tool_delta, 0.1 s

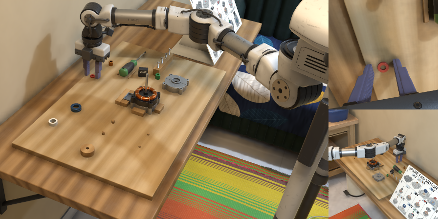R -172 868 1322, 0 100 0, 92 0 -38, 32. Base. Camera 898, 6 60 80, 100 -9 0

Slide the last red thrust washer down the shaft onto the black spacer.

R500500500500500500468 B500500500
